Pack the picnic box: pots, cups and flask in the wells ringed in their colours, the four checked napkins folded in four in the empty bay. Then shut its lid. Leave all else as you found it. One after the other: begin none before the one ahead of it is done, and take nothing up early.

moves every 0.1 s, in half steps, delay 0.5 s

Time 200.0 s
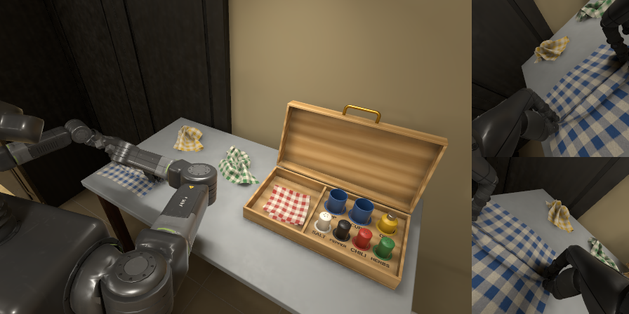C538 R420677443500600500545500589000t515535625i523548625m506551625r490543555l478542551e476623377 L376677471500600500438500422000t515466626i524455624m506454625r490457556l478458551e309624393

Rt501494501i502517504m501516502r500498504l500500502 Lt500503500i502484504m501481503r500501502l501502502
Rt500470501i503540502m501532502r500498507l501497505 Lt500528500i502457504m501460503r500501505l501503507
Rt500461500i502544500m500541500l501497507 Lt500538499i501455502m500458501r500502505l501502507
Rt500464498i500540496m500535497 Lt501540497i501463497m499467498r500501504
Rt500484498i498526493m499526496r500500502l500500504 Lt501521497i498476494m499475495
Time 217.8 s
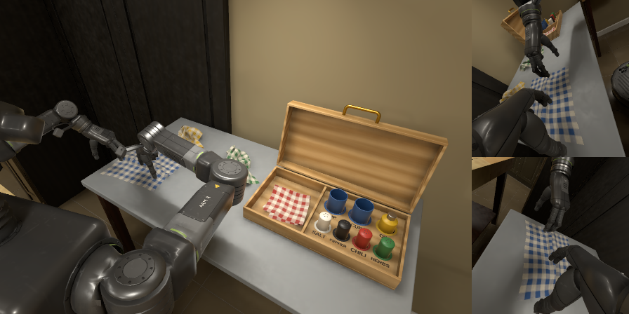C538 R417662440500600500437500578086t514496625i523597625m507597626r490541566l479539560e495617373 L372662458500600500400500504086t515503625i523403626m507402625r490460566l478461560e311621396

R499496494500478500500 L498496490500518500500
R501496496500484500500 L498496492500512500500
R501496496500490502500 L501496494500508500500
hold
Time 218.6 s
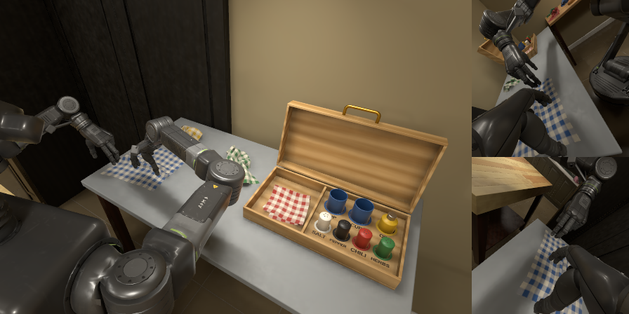C538 R416660438501600500412500547086t515496625i523597625m507597626r490541566l479539560e493618374 L370660454500600501407500536086t515503625i523403626m507402625r490460566l478461560e314621398

R498516492t500511500i500488500m500489500 L500516500500498500500t500489500i500510500m500512500
R499516494500504500500t500511500i500488500m500488500 L500516500500498500500t500489500i500510500m500512500
R498518492500504500500t500510500i500488500m500488500 L500516500500496500500t500490500i500510500m500512500e500500500
R498518492500504500500t500510500i500489500m500488500 L500518500t500490500i500510500m500512500
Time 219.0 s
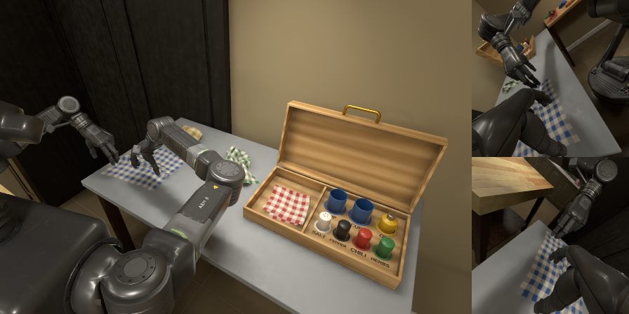C538 R416660438500600500411500545086t515496625i523597625m507597626r490541566l479539560e493618374 L370660453500600500407500537085t515503625i523403626m507403625r490460566l478461560e315621398

R498516492500504500500t500510500i500495500m500494500 L500516500500496500500t500490500i500510500m500505500
R498516492500504500500t500498500i500499500 L502518498t500498500i500505500m500504500
R498518492t501503499i500496499m500496499l500500499 L500516500500498500500t500497500i500504500
R501518494502502500500t500501500i500498500m500498500l500501500 L500516500t500499499i500503499m500503499
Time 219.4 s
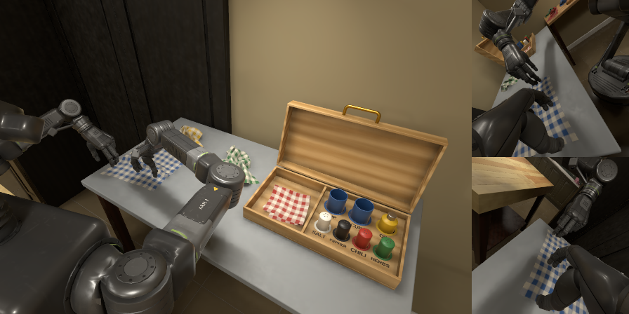C538 R415664437500600500412500547060t515508625i523583625m507584626r490541566l479539560e493620373 L370664454500600500407500536061t515491625i523414626m506416626r490460566l478461560e315622398

R501518494t500505500 L500516500500498500500t501492499i500505499m500505499r500500498l501500499
R499516496500502500500t500505500i500498500m500498500e500502500 L502516500t500499500i500501500m500501500r500501500l501500500
R499516496500502500500t501511498i500495499m500495498r500500497l500500498 L502516498i500499500m500499500
R499516496500502500500t500501500i500501500m499500500r500499500l500499500 L502518498t500502500r500500501
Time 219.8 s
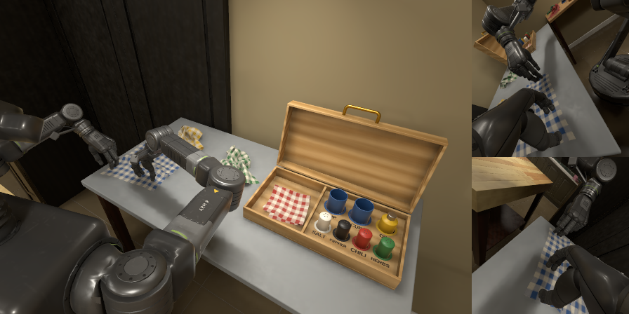C538 R415668436500600500413500550046t515515625i523576625m507576626r490541566l479539560e493622372 L370668454500600500406500534043t515483625i523425626m506425626r490460566l478461560e315623398

R501514496m500502500r500500501 L500514498m500499500
R502512498m500503501 L502510498
R502508498i500501500 L502506498
R502508498t500499500 L502506498
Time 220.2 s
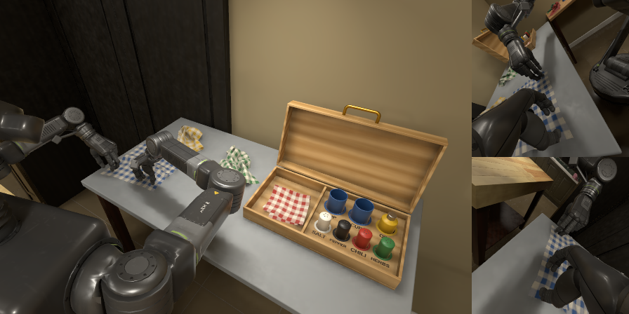C538 R414672435500600500414500551037t515520624i523572625m507573625r490541566l479540560e494624372 L370672455500600500406500533036t515479624i523428625m506428625r490460565l479461559e315624398

R502506498 L502504498
R502506498 L502504498
L502502498
R502500498
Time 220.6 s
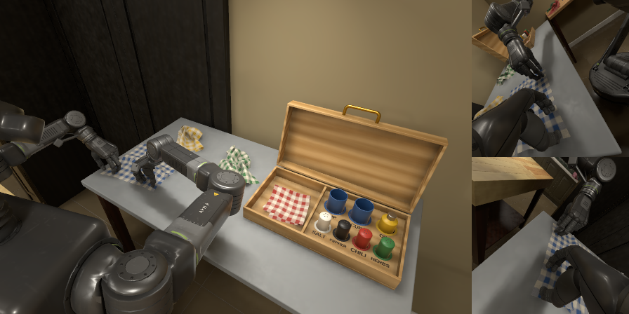C538 R414675435500600500414500551038t515521624i523574625m506574625r490540566l478539560e493625372 L370675455500600500405500533039t515480624i523427625m507426625r490460566l479461560e316626397

hold
Rt500499500 Li501499500
hold
Rt500505500i500496500m500495500 Lt500496500i500504500m500505500
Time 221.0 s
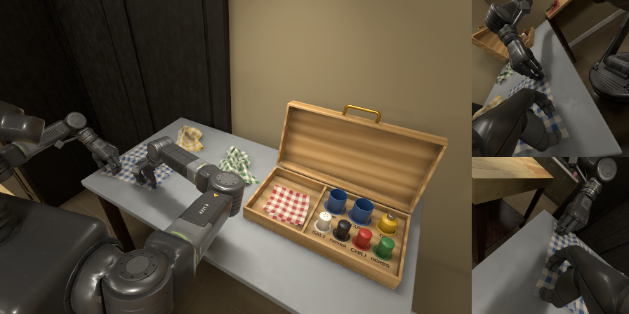C538 R414677435500600500414500551039t515520624i523574625m506574625r490540566l478539560e493626372 L370677455500600500406500533039t515480624i523427625m507426625r490460566l479461560e316626397

hold
Ri500496500m500495500
Rt500504500i500496500m500495500 Lt500496500i500504500m500505500
Rt500504500i500496500m500495500 Li500504500
Rt500504500i500495500m500495500 Lt500497500i500504500m500505500
Rt500505500i500495500m500495500 Lt500497500i500505500m500505500
Rt500505500i500495500m500495500 Lt500497500i500505500m500505500
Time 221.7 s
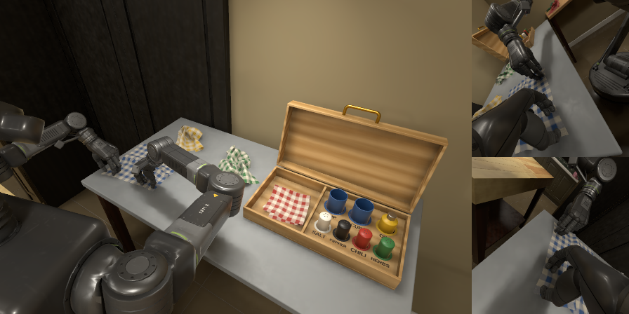C538 R414677435500600500414500551031t515524624i523571625m506570625r490540566l478539560e493626372 L370677455500600500406500533032t515477624i524429625m506430625r490460566l479461560e316627397

Ri500495500m500495500 Lt500496500i500505500m500505500
Rt500504500i500494500m500495500 Lt500496500i500506500m500505500
Rt500505500i500493500m500495500 Lt500496500i500506500m500505500
Rt500505500i500492499m500494500 Lt500496500i500508499m500505500
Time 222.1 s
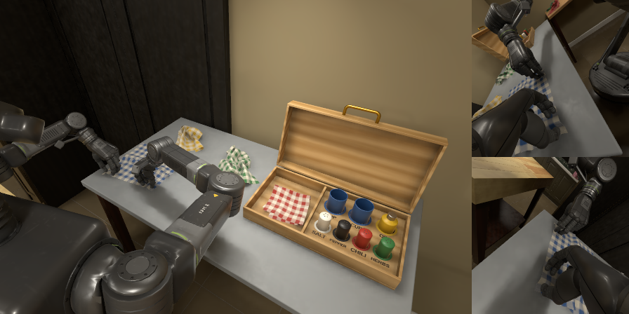C538 R414677435500600500414500551022t515527624i523566625m506564625r490540566l478539560e493626372 L370677455500600500406500533025t515474624i524433625m506435625r490460566l479461560e316627397

Rt500505500i500496499m500494500 Lt500496500i499502499m500505500
Rt500505500m500494500 Lt499496500m500505500
Rt500505500m500494500 Lt499496500m500505500
Rt500505499m500494499 Lt500496500m500506499
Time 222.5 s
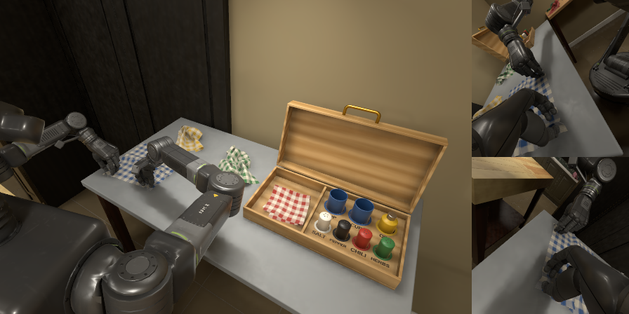C538 R414677435500600500414500551013t515532624i524563626m506558626r490540566l478539560e493626372 L370677455500600500406501533016t515470624i524436626m507442625r490460566l479461560e316627397

Rt500507500 L500500498t500496500m500506500
Rt500507500m500499499 Lt500495500
Lt500494500m499501499
Rt500504498i499497499m499496498
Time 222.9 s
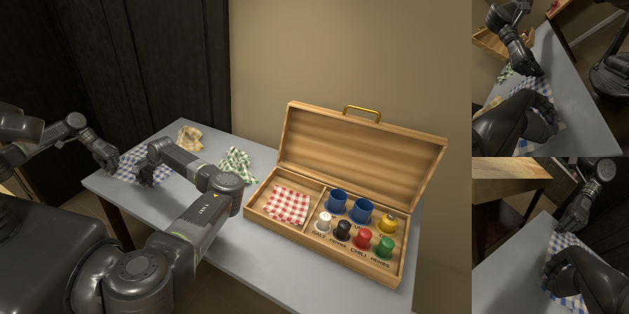C538 R414677435500600500414500551002t515538625i524559626m506551626r490540566l478539560e493626372 L370677455500600499406500533008t515465624i524437626m507448626r490460566l479461560e316627397

Rt500509497i499493499m499493498r500500498l501501499 Lt501493497i500503499m499505497r500500499
Rt501513495i498491498m499492496r500500497l501500497 Lt501490496i500506499m499509497r500500497l500500498
Ri499493498l501500497 Lt501488495
Rm499493496r500500497l501500497 Lt501488496i499504499r500500497l501500497
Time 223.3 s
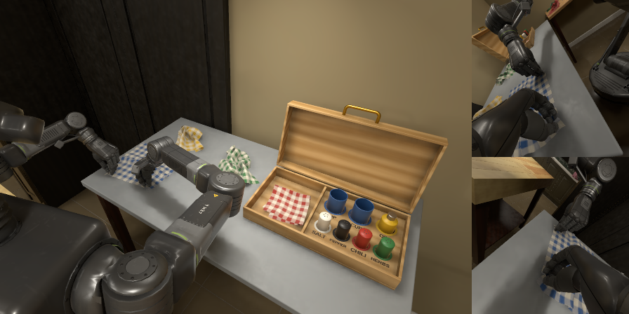C538 R414677435500600500414500551000t515542626i524559626m507550626r490540566l478539560e493626372 L370677455500600500406500533005t515464625i523438626m507451627r490460566l479461560e316627397

Rr500500497l501500497 Lm499508496r500500497
Lr500500497l501500497
Rr500500497l500500498 Lr500500497
Rl500500498 Lr500500497l500500498
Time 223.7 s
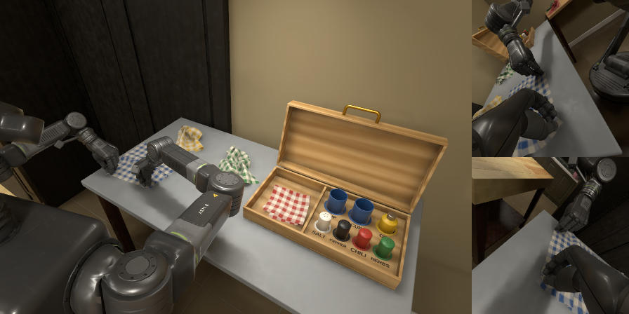C538 R414677435500600500414500551000t515544625i524555626m507549626r490540564l479539558e493626372 L370677455500600500406500533001t515462625i523442625m506450626r490460564l479461558e316627397

Rr499500497 Lr500500497l500500498
Rl500501498 Ll500500498
Rr500501498 Lr499499498l500499498
R502500498 L500500498
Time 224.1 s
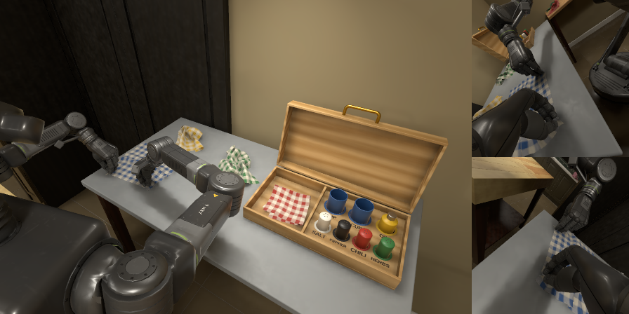C538 R414677435500600500414500551000t516544625i524556625m507549626r491540561l480539555e493626372 L370677455500600500406500533000t515460624i523444624m505451626r491460561l480461555e316627397

R502494498l500501499 L500494500
R504484499r499501499 L500484500r500498499l500499499
R504474499 L502474500
R504470499r499501499l500501500 L504468499m500508496
R502468500r500502499 L504468499r500499499l500499500
R502468500 L504470499
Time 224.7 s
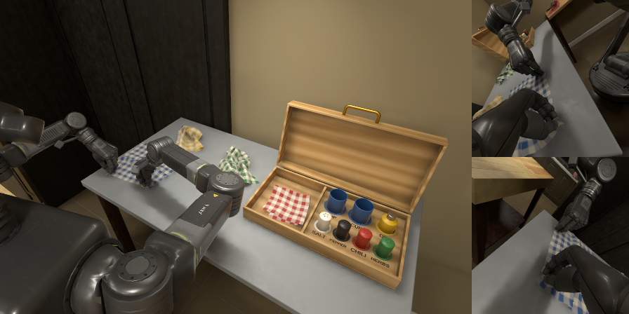C538 R414677435500600500414500551000t516544625i524556625m507549626r490541557l479540552e493626372 L370677455500600500406500533000t515460624i523444624m505451626r490460557l479460552e316627397

R502472500 L502472502
R502478500 L502476502
hold
R502494498 L502494498
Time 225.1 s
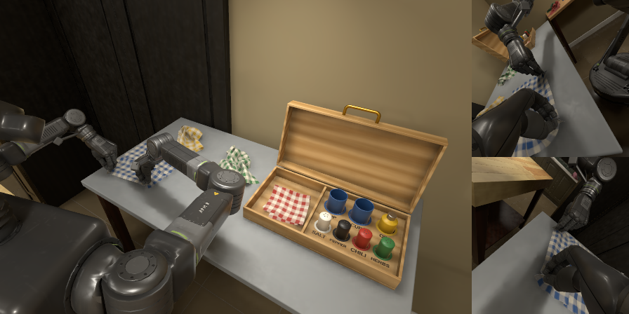C538 R415673436500600500414500551000t516545625i524555625m507548626r490542556l478541551e494624372 L370673455500600500406500533000t516459624i523444624m506451626r490458556l478459551e316625398

hold
hold
R504488499 L504488499
R507476503 L507476503
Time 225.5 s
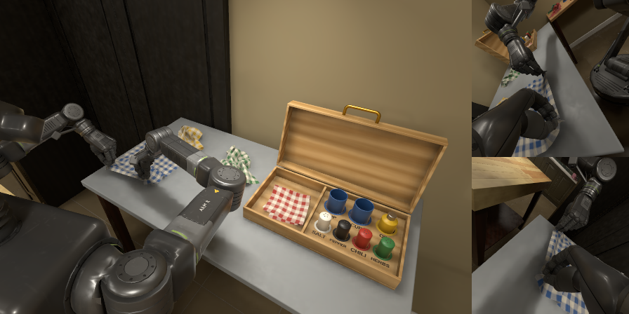C538 R415668436500600500414500551000t516545625i524555625m507548626r490543556l478542551e494622372 L370668456500600500406500533000t517459624i523444624m506450627r490457556l478458551e316623399

R509460506 L509460506e508476509
R510448508 L512448508e513472514
R512438510500502500500 L512440512
R514434511 L515436513
R514434511e499460504 L515434513502502500500
